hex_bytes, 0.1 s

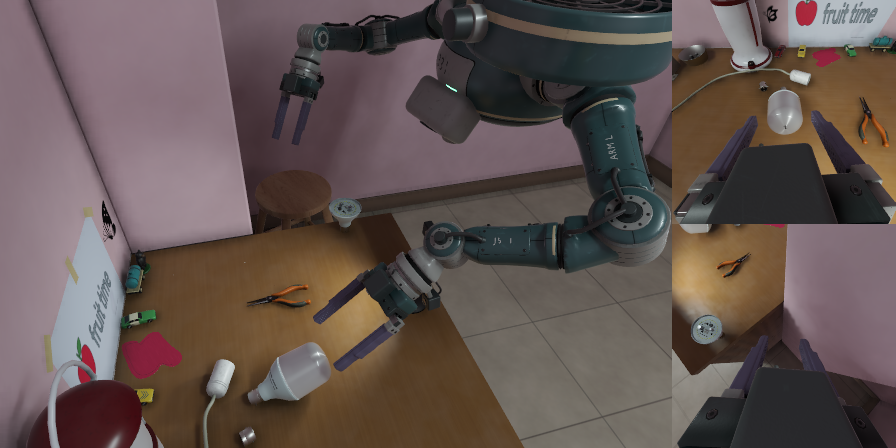R -115 503 922, -28 82 -49, -85 3 53, 46. L -6 576 414, -75 60 -28, -37 -2 93, 80. Camera 678, 0 64 77, 100 0 0

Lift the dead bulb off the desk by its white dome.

8008008008008008006CC7C97FF892800800800000
